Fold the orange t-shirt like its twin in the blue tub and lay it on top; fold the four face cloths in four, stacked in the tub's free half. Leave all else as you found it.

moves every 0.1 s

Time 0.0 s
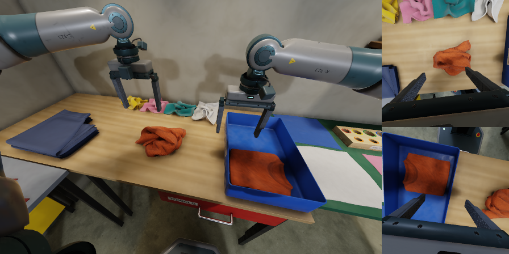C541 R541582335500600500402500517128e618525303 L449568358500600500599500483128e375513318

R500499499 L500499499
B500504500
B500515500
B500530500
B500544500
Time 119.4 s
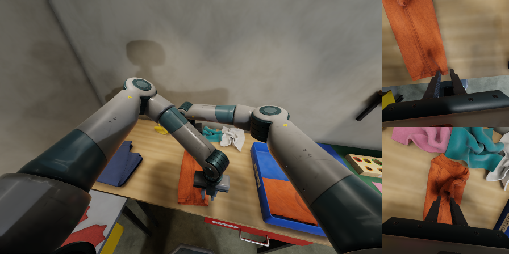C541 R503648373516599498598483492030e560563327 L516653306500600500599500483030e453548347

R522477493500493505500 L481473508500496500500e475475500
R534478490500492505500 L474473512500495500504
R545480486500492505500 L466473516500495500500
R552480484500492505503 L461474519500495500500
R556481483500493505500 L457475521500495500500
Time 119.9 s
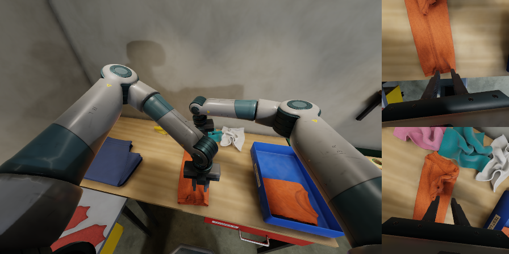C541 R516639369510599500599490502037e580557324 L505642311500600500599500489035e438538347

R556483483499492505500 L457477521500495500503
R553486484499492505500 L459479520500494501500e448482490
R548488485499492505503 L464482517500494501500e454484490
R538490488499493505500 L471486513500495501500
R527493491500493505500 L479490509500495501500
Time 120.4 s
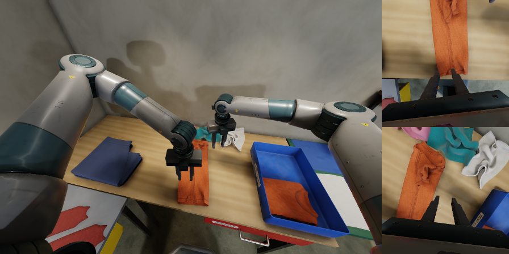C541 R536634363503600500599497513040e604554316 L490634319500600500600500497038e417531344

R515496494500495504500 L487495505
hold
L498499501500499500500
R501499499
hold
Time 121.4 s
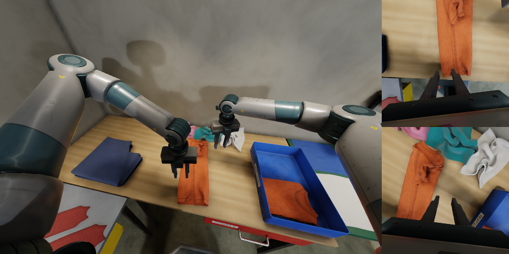C541 R536635364499600500599501510040e607556314 L486634321500600500600500498038e413531343

R462517512500511500500 L494509500500503500500
R458521514500511500500 L493510500501503500500
R457524514500511500500 L492511500501503500500
R459525513501511500500 L492511500500503500500
R465525510501511500500 L492510500500503500500
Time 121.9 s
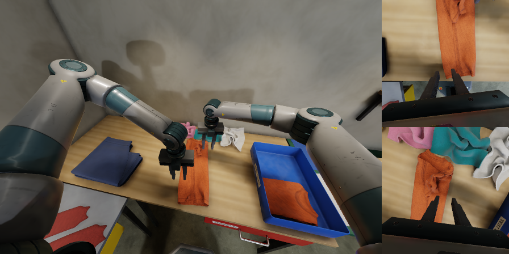C541 R521644369500600499600500495040e591562321 L484638321500600500600500494038e411534343

R473525507501511500500 L493509500500503500500
R482526504501509500500 L493508498500504500500
R489528502 L494507497500505500500
R494529501501504500500 L494506495500505500500
R496530499 L494505494500505500500
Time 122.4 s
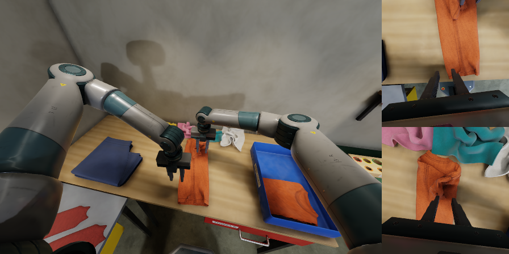C541 R514655371500600500599500485040e582569323 L481642321500600500599500488038e408537342

R497526499500502500500 L494504494501505500500
R498520499500502500500 L495503495500505500500e499500499
R499512499 L497502496
hold
hold
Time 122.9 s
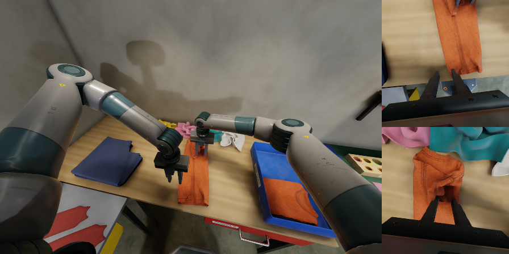C541 R513662371500600500598500483040e580573322 L479643319500600499599500483038e407537342

R501500499501500501497
R501499499500500500509
R501499499500500500500
R500499499500500500500
hold
hold
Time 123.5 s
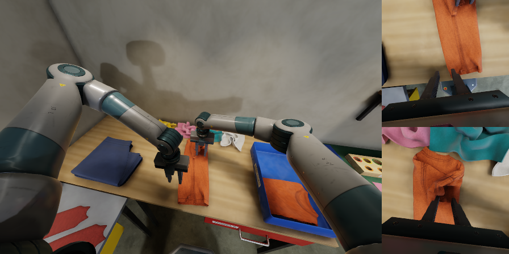C541 R513662371500600500598500483039e580574322 L479643319500600499599500483038e407537342

hold
R500499499500500500490
R498499499500500500490
R496499500500500500490
R494499500500500500490
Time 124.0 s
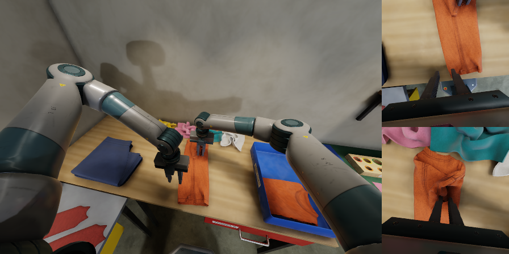C541 R513662372500600500598500483018e580574322 L479643319500600499599500483038e407537342

R495499500500500500491
R496499499500500500491
R498499499500500500491
hold
R500499499500500500495
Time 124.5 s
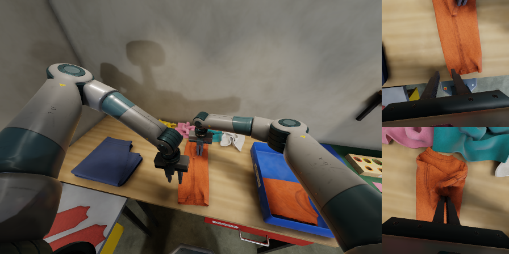C541 R511662372500600500598500483002e578574323 L479643319500600499599500483038e407537342

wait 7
R501498499
hold
hold
R501494499
R502488500
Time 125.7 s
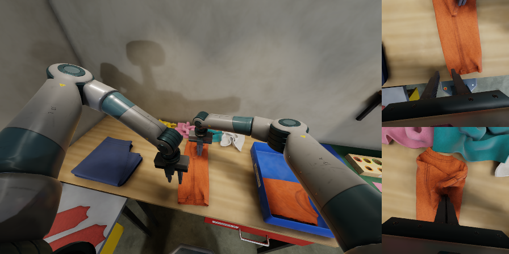C541 R511662372500600500599500483002e578574323 L479643319500600499599500483038e407537342

R502479502
R503472504
R503467505
R504465505
R507466504e504478502
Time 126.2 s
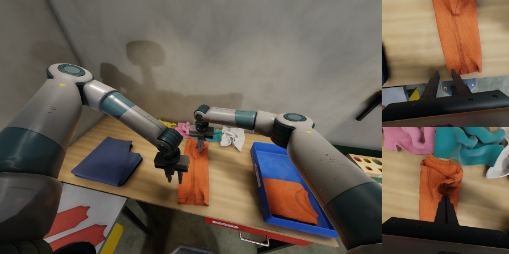C541 R512652373500600500598500483002e579568324 L479643319500600499599500483038e407537342

R511466503
R518467502
R524466500
R529468500
R529471499
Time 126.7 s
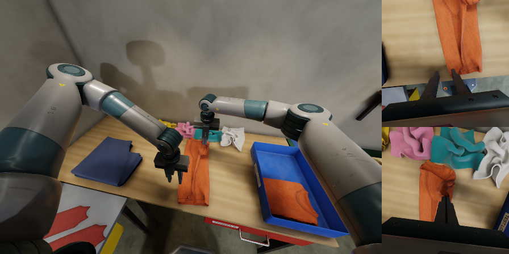C541 R519639375500600500599500483002e586559323 L479643319500600499599500483038e407537342

R526477499
R520482499
R512489498
hold
hold
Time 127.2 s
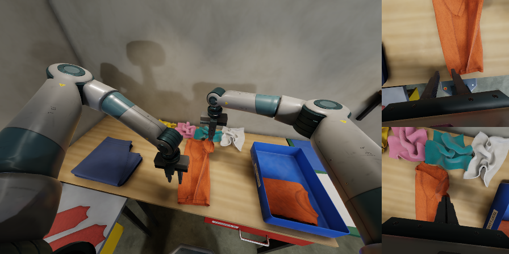C541 R526632375500600500598500483002e592555321 L479643319500600499599500483038e407537342

hold
hold
hold
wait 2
R506500499501500502500
R513501498501500504500
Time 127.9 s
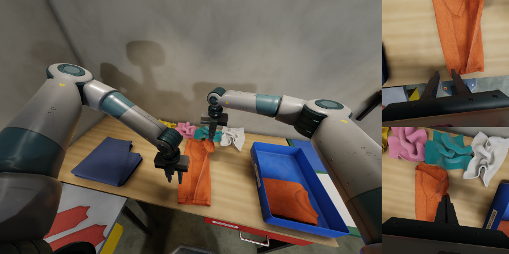C541 R527632375499600500598501483002e592555321 L479643319500600499599500483038e407537342

R525502497501500505500
R533503495501500506500
R539505495501500505500
R541507495501500505500
R541512496501500505500
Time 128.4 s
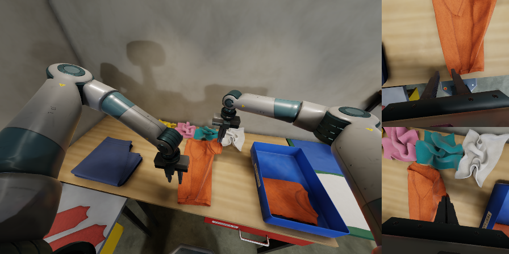C541 R540634373492600501598508483002e606557315 L479643319500600499599500483038e407537342

R540518497501500505500
R540525498501500505500
R538529499501500505500
R533528499501500505500
R525523499501500505500
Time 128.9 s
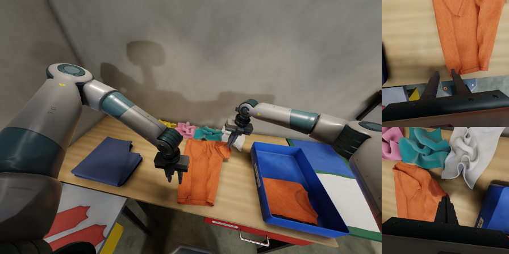C541 R555644373485599502597515483002e618564307 L479643319500600499599500483038e407537342

R515514499
hold
R502501500
hold
hold
hold
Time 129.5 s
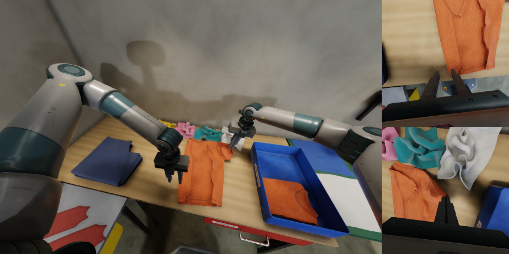C541 R558647373483598503597518483002e621567304 L479643319500600499599500483038e407537342

hold
hold
R499499499
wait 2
L505500497
L513501495
L525504492
L537505490
